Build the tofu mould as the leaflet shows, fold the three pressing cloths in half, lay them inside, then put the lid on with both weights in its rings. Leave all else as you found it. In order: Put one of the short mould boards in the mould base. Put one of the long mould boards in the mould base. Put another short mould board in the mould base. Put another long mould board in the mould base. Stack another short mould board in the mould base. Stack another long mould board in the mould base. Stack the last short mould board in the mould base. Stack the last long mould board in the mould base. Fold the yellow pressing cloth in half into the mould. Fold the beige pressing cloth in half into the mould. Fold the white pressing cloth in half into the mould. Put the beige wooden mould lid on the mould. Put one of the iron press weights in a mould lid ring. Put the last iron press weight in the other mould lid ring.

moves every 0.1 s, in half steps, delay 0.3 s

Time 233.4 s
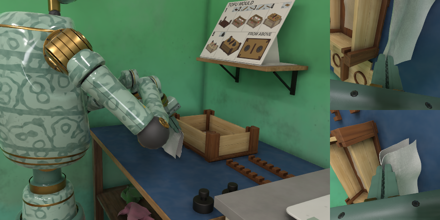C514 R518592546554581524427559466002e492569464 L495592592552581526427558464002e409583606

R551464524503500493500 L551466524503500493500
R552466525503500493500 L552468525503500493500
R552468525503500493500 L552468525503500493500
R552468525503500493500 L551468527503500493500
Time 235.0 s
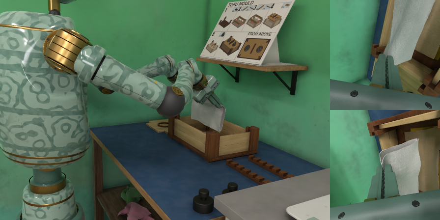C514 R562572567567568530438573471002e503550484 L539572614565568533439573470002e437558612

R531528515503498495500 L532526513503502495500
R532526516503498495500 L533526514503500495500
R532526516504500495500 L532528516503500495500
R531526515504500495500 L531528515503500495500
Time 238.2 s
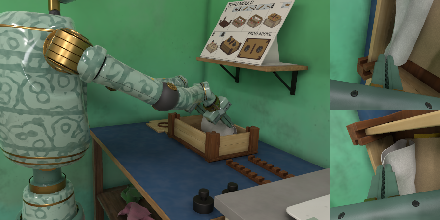C514 R573595572564571530435570470002e499550495 L551595619563571531436571469002e443555606

R471522486493500514500 L471522486493500514500
R471522486493500514500 L471522486493500514500
R471522486493500514500 L470522488493500514500
R471522486493500514500e502502496 L471522486493500514500
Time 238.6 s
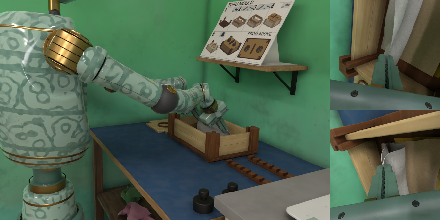C514 R567601569556579526428561467002e498552494 L545600616555579527429561465002e442557605

R469520485492500516500 L471520486493500514500
R471520486492500516500 L471520486492500516500
R475520488491500518500 L475520488490498520500
R478520490490500522500 L478520490491498523500
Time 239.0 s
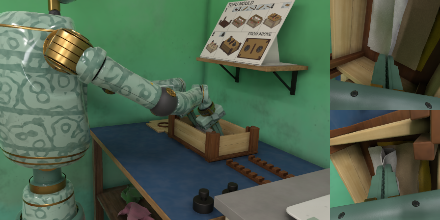C514 R561606566546586521422551464002e498554493 L539606613546586522423551462002e441559605

R482516491489500523500 L482518491491500523500
R486514493490500520500 L485514495490500520500
R488508497494500513500 L488508497493500514500
R493504497495500506500 L493504497497500507500
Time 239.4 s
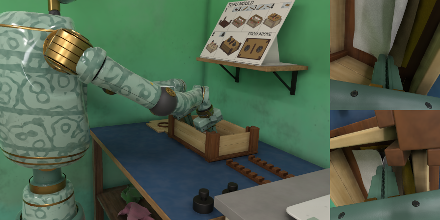C514 R556610564535592517417539461002e497553495 L534610611535592518417539459002e442558603

hold
hold
hold
hold
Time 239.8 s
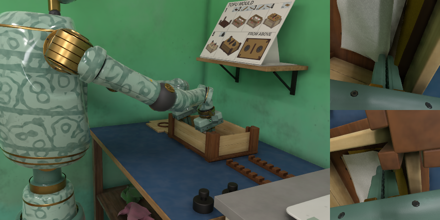C514 R554613563525596512413528459002e496551500 L532612610525596513414528458002e445555601

hold
R501498498 L499498502
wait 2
R498500499
hold
R498500499500500500515 L498498499500500500515
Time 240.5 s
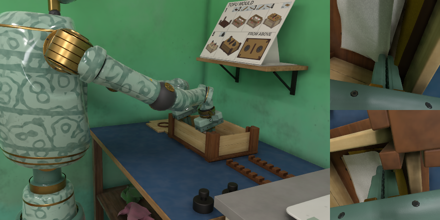C514 R554612563525596512413528459002e496551500 L532612610525596513414528458002e445555601

hold
hold
hold
hold
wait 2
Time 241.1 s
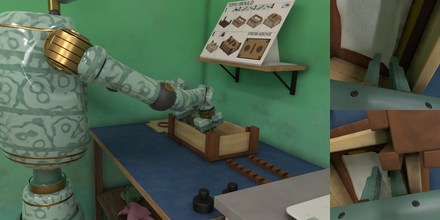C514 R554613563525596512413528459017e496551500 L532612610525596513414528458017e445555601

R500498500502500501500 L501498498
R500496500 L501496498499498502500
R498486499 L499486497
R496472498500502500503 L496474498500500500503
R496460498 L496462498
R495452497501500498500 L495454497
R495446497 L495446497501500498500e496496518
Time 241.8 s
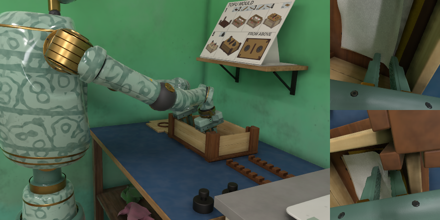C514 R554612563525596512413527459017e497551499 L532611610524596513414527457017e446554600

R494444495501500498504 L495444497501500498504
R495442497501500498500 L494442499501500498500
R493444497501500498500 L493444497501500498500
R495454497501500498500 L495452497502500496500
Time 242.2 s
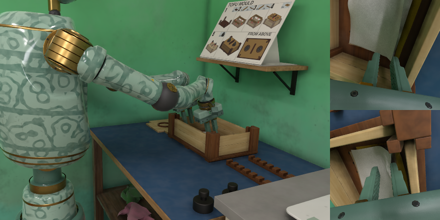C514 R553602563526596513413528460020e499550496 L531602609525596513414528457020e445554603

R495466496501500498500 L495466497
R496482498501500498500 L496482498
hold
hold
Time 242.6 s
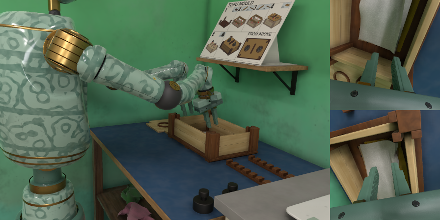C514 R552590562527595513413530460024e501548492 L530590609527595514415531458024e444554606

hold
R500498500
R500498500500500500497 L499498502501498498503
R502502501 L495496515504498497500
R505508503500500500493 L492496531507498495504
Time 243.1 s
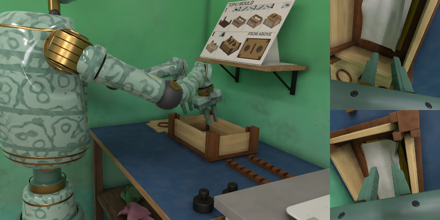C514 R552589562528595514414531460024e501548492 L530589609527595514415531458024e444554606

R510514503497500501500 L486492553514498489500
R512518503497500501495 L483492567518496486505
R512522503499500502500 L482494575518494486500
R513524502499498502500 L482500575517494488504
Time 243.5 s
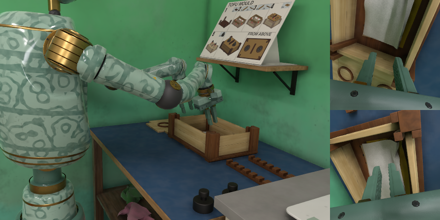C514 R553590562528595514414531460014e501548493 L529588612529594517416534458031e443554607

R513524502 L484508575519494489500
R510522503500500500492 L487514574518494491504
R509522504499500502500 L487518574516494490500
R512522503 L486516571515496492500
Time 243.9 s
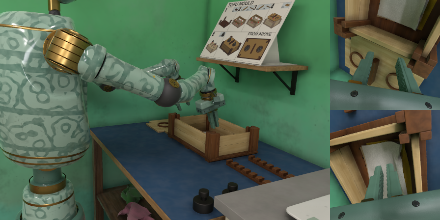C514 R556595563526596512413529459008e500546497 L525587629538587531422548460040e433558617

R510518503 L488516558512496493500
R505512503 L493510543509496495500
R503506499 L496504522
L499498506503500499503
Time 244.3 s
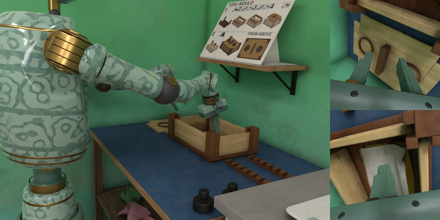C514 R558600564525596512413528459000e499545500 L523591642541582541426556463044e429559621

L498498499
hold
hold
hold
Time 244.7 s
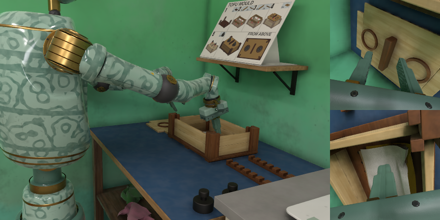C514 R558601564525596512413528459000e499545502 L522592648542579545428559464047e427559623

R498498499
hold
Re507508495 L500496500e501508507
R500496500e512518493 Le503516508
Re514524489 Le503524508
R500496500e513526491 Le505526509
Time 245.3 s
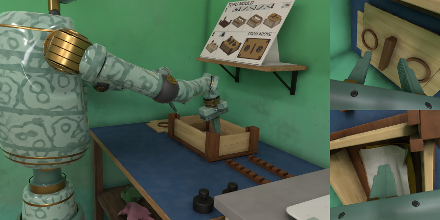C514 R558601564525596512413528459000e499545501 L522592648542579545428559464047e427560623

Re515530492 L498496499e505528509
Re518532491 Le506532510
Re518534491 Le509534509
Re519536493 Le511536510
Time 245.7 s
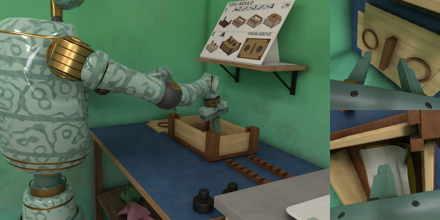C514 R558601564525596512413528459000e502551499 L522592648542579545428559464047e428565625

Re519536493 Le513536511
Re520536496 Le514538509
Re519536498 Le516538508
Re521534499 L500498500e516538508
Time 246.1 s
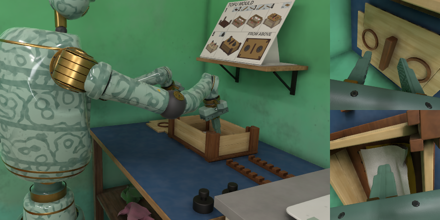C514 R558601564525596512413528459000e505557497 L522592648542579545428559464047e429571627

Re521534499 Le518538509
R498500499e520534501 L500498500500498500500e521538508
Re521532501 Le522538506
Re521530501 L500498500e522538506
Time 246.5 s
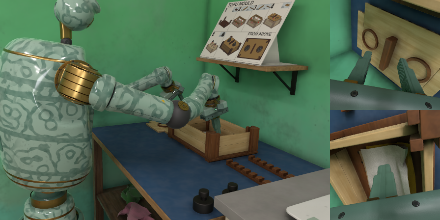C514 R558601564525596512413528459000e509565496 L522592648542579545428559464047e432579629

Re519526502 Le520534505
Re514522502 L500500500e516526503
R501500498e512516503 Le513520502
R498502499e510512503 L498500499e510516503
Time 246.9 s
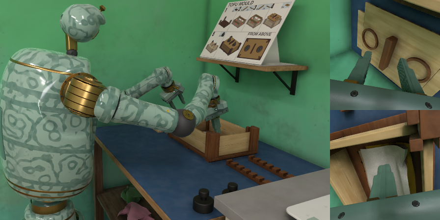C514 R558601564525596512413528459000e513572496 L522592648542579545428559464047e437586630

R498502499499502502500e508508502 Le508514502
hold
hold
hold
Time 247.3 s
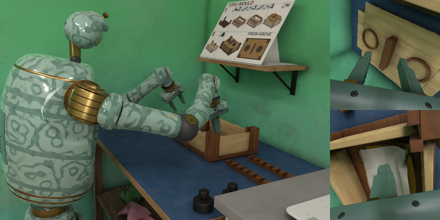C514 R558601564525596512413528459000e516576496 L522592648542579545428559464047e440591631

hold
hold
hold
R498500504500498500500 L497500501
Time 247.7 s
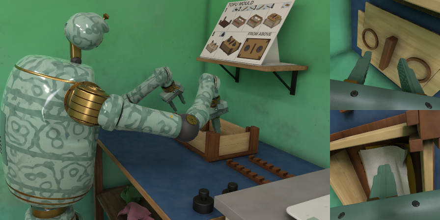C514 R558601564525596512413527459000e516576497 L522592648542579545428559464047e440592631

R496500509 L492500507 B500500497
R494498517500498500500 L485500513500498500500 B500500493
R491498524500496500500 L478498518500494500500 B500500488
R490498531501494498500 L471498524500494500500 B500500485
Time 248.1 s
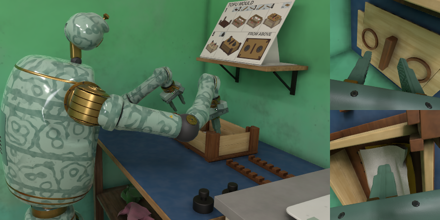C514 R558601564525596512413527459000e516576497 L522592648542579545428559464047e440592631

R487498538501492498500 L466500531500492500500 B500500482
R485498544500492500500 L461500533500492500500 B500500480
R484498548500492500500 L459500535500492500500 B500500479
R482500549500490500500 L459498537500492500500 B500500478
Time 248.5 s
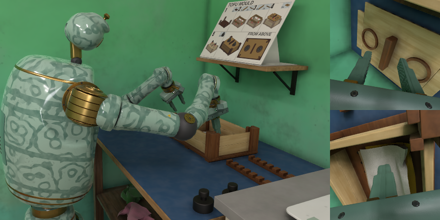C514 R558601564525596512413528459000e514574497 L522592648542579545428559464047e441593632

R483498549501490498500 L458498537500490500500 B500500478
R484498548501492498500 L458498538500490500500 B500500478
R485498543500492500500 L463500533500492500500 B500500480
R485498537502494501500 L467500529500494500500 B500500482
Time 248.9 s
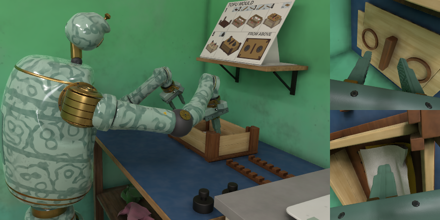C514 R558601564525596512413527459000e510571499 L522592648543579545428559464047e442595633

R490498532502494501500 L471498524500494500500 B500500485
R492498525 L478498518500494500500 B500500488
R494498515501496498500 L486500513 B500500492
R496500507 L494500507
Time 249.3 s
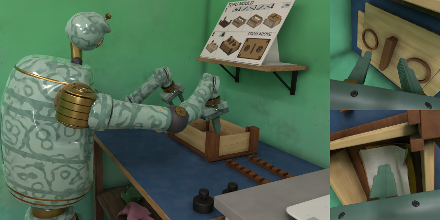C514 R558601564524596512413527459000e507569499 L522592648543578545428560464047e443595633

R498500501500500500500
hold
L498498499
hold
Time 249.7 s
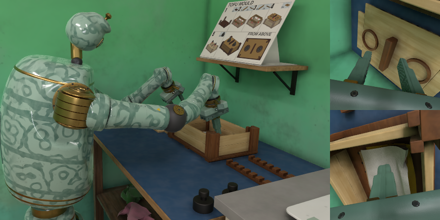C514 R558601564525596512413528459000e506568499 L522592648543579545428560464047e444596634

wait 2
R497504497499500504500 L500504506498500506500
R495510496496500505500 L501508513497498512500
R493518496495500509500 L503514519495498517500
R490524493494500513500 L503518526494498521500
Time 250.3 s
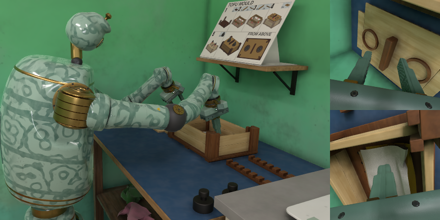C514 R558602564524596512413526459000e506568500 L522592648542579544427558464047e444595634

R490526493494500515500 L504520530494498523500
R490526493494500515500 L504518530493496525500
R488524492494500513500 L503518528495498524500
R486520492495500509500 L504518524496498522500
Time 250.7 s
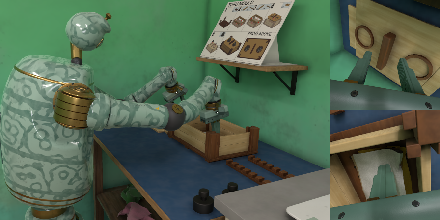C514 R557607562516598508411517458000e504568502 L523596653529586541420546460047e448592633

R486520492496500507500 L504518524496498522500
R488518492496500507500 L502516521496498522500
R488520492496500507500 L502516521496498522500
R486518492496500505500 L504516522497498520500
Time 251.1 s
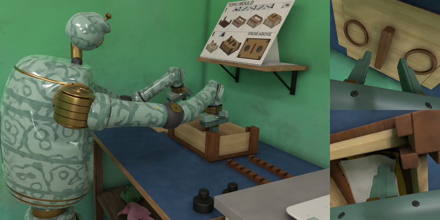C514 R554611561508600504410509458000e503568504 L524600659513592538415530457047e454586632

R489514495499500504500 L505516520497500518500
R493506496499500504500 L501514517498500516500
R496496499500500500500 L500512515499500512500
R500486500501500496500 L500510515497500510500
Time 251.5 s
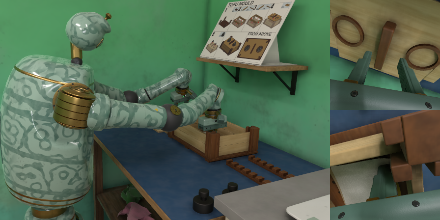C514 R552615560504600502410505458000e503570504 L525604663499594535412515456047e460580630

R504474501504500495500 L499510510497500510500
R508466502504500493500 L499510510498500508500
R507462504505500491500 L499510510498500506500
R507462506505500491500 L499510512498500506500
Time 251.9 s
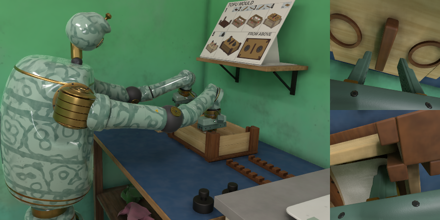C514 R552613560505600503410506458000e504570503 L525607666490594533411506455047e463575628

R505468504502500492500 L497506510498500506500
R504476501502500494500 L498504506499500504500
R500486500
hold
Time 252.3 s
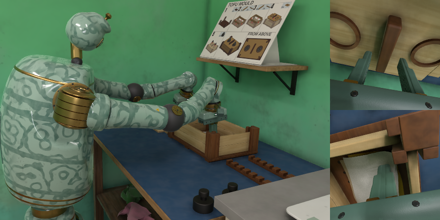C514 R553606561511599506410512458000e504569502 L525609668486594532411502455047e465572627

hold
R500500500 L498500499
hold
hold
R503486497501500498510 L498502499
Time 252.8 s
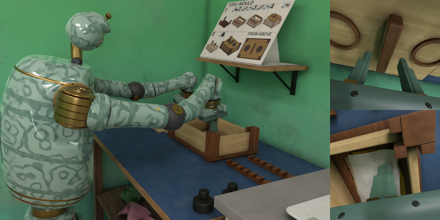C514 R554604561513599506410514458000e505568501 L525609669485594531411501455047e466570627

R508472494503500497513 L498506501
R515454492504500495500 L496512501498500499500
R518442488504498493509 L496514501
R520438487505498491500 L496516501
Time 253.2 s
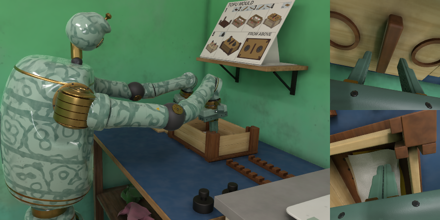C514 R554603561513599507410515458013e505567501 L525610669485594531411501455047e466571627

R523440484505500491511 L496516501
R531448471505500491500 L498514499498500499500
R536456460502500492511 L498514499
R540460455502500492500 L500514500
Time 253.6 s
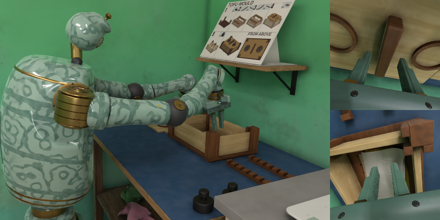C514 R558591559518598510412521458033e507562498 L524613669485594530411500455047e465572627

R539460459504500493506 L498514501
R531466465 L498510499
R522476475501500496500 L498506499
R513486485 L500502500
